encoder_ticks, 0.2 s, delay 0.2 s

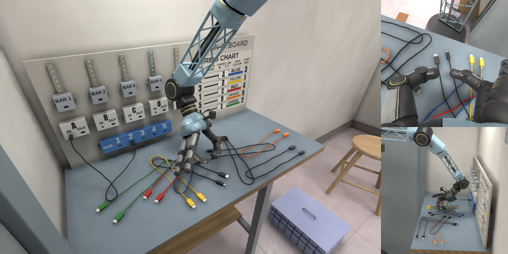R joints -7 87 22 63 -23 76 -89, 628 197 58, -63 -20 -75, -46 88 14, 21, tips 0 -23 158, 30 124 157, 0 21 160, -30 125 157. Torso joints 773. Camera 146 392 505, 83 -22 -51, -27 -96 -3
1968,3042,2296,2761,1783,2915,1036,21,0,-23,158,30,124,157,0,21,160,-30,125,157,773

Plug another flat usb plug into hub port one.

1958,3051,2288,2751,1747,2924,980,22,0,-24,158,30,124,157,0,22,160,-30,125,157,773
